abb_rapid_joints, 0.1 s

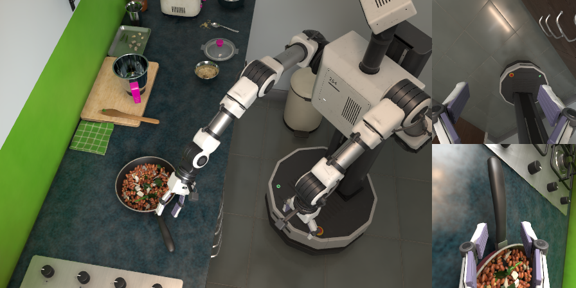R joints 115 -15 54 24 -16 -80, 847 -55 92, 68 20 -70, 72 -31 61, 50. L joints 150 0 95 0 -55 0, 563 249 188, 0 0 -100, 0 -100 0, 96. Torso joints 601. Camera 1074 529 1384, -33 -45 -83, -81 58 0
T_ROB_R: MoveAbsJ [114.9,-14.8,54.0,24.0,-15.6,-80.5], vmax, fine, tool0;
T_ROB_R: g_MoveTo 49.7;
T_ROB_L: MoveAbsJ [150.0,-0.1,94.8,0.0,-55.0,0.0], vmax, fine, tool0;
T_ROB_L: g_MoveTo 96.0;
Set_torso [600.7];

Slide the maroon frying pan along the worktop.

T_ROB_R: MoveAbsJ [112.6,-14.6,50.8,20.8,-16.5,-77.7], vmax, fine, tool0;
T_ROB_R: g_MoveTo 46.7;
T_ROB_L: MoveAbsJ [149.9,-0.1,94.8,0.0,-55.0,0.0], vmax, fine, tool0;
